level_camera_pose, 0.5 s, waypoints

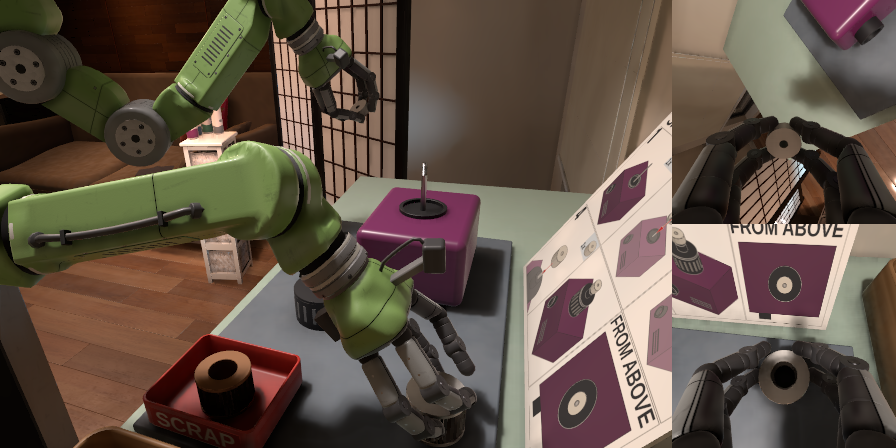R 93 324 321, 63 76 -15, -23 0 -97, 22, tips 18 -21 144, 18 17 143, -18 34 146, -18 -34 146. L 37 157 841, 54 80 26, -72 60 -35, 11, tips 19 13 145, 18 -14 145, -18 -13 145, -18 13 145. Base. Camera 382, -2 42 91, 100 4 0
R523581330563576485477500403022t500500500i500500500m500500500r500500500 L509539460554580526428560465011t500500500i500500500m500500500r500500500 B500500500

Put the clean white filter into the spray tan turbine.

R524571335563576487480500402044t500491502i500513504m500493500r500508500 L509539460554580526428560465000t498488495i506519491m506519490r506479490
